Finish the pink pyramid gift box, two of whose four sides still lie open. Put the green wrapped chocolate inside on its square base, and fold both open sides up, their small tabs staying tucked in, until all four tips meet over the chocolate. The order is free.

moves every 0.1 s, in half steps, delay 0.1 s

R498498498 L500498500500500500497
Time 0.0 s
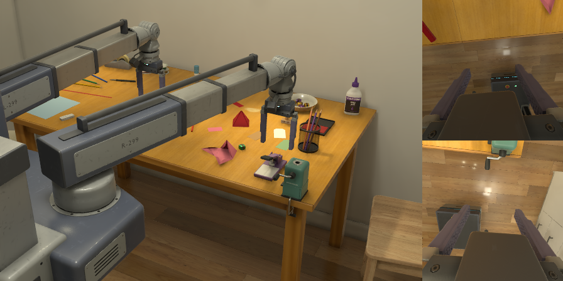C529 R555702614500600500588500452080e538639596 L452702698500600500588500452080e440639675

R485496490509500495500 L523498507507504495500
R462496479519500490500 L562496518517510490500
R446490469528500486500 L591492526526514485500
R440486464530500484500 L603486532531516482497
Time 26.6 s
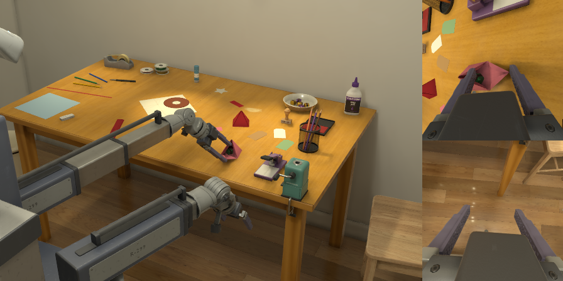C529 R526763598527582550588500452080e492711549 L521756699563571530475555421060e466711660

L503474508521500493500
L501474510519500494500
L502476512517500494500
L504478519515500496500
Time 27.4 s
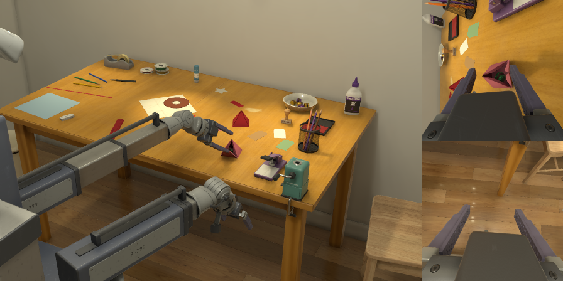C529 R526763598527582550588500452080e492711549 L524748707568559544479573435060e466711660

L508494529502500498500
L504496517
hold
hold
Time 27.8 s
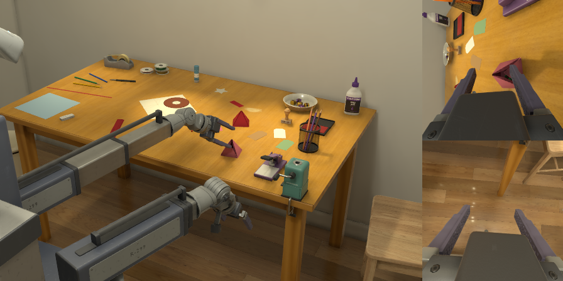C529 R526763598527582550588500452080e492711549 L525748712568558545480574436060e467711664

hold
L500498500
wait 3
L503500510
L505502521498500502500
L507506527494498501500
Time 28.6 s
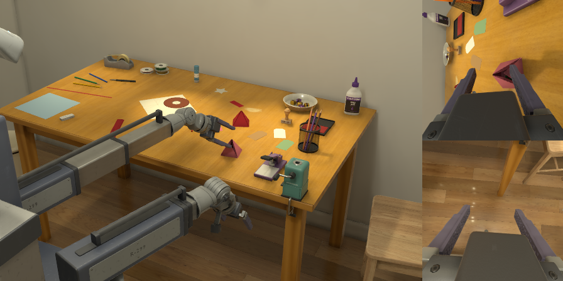C529 R526763598527582550588500452080e492711549 L526748713568558545480574436060e468711666

L507508525494498501500
L505506521494500501500
L504506515494500501500
L501504510496500501500
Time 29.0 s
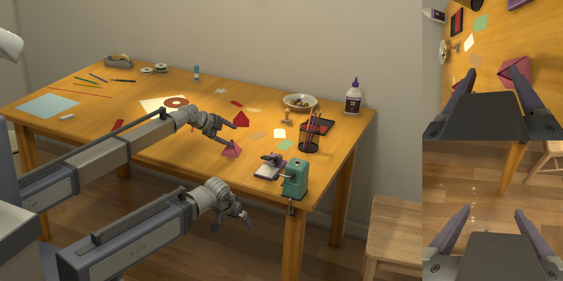C529 R526763598527582550588500452080e492711549 L527749718567561543479571432060e470711671

L501502506498500502500
L499500504
hold
hold
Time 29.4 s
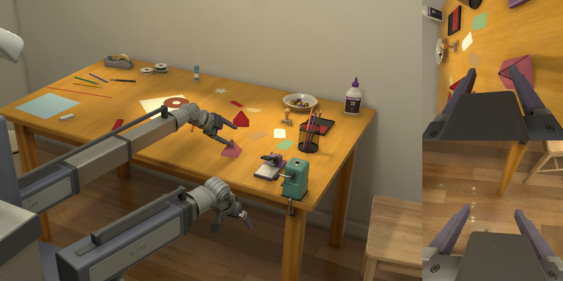C529 R526763598527582550588500452080e492711549 L527750719566562542479569431060e471711673

hold
L492498481500500500520
L487498460
L480494437500500498500
